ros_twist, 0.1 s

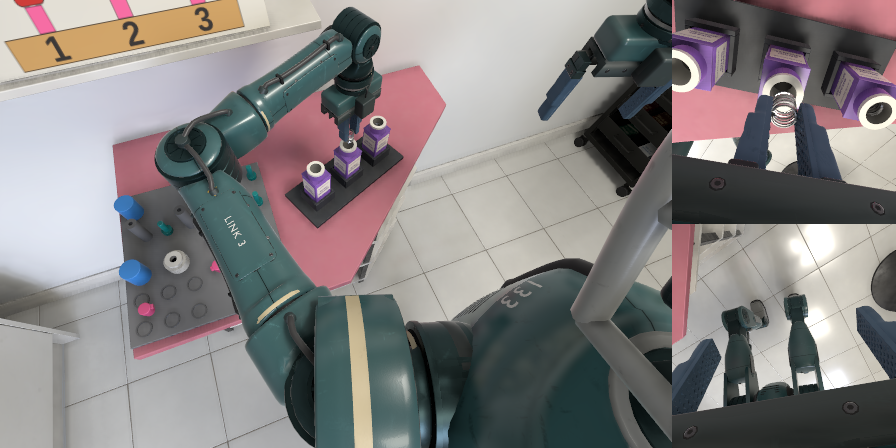R 392 -140 357, 0 0 -100, 0 -100 0, 110. L 528 184 169, 0 0 -100, 65 -76 0, 20. Base. Camera 54 235 705, 44 -2 -90, -4 -100 1

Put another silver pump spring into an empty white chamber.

right_twist: {linear: {x: 0.000, y: 0.000, z: 0.000}, angular: {x: 0.00, y: 0.00, z: 0.00}}
right_gripper: {position: 0.110}
left_twist: {linear: {x: 0.000, y: 0.000, z: -0.020}, angular: {x: 0.00, y: 0.00, z: 0.00}}
left_gripper: {position: 0.015}
cmd_vel: {linear: {x: 0.000, y: 0.000}, angular: {z: 0.00}}
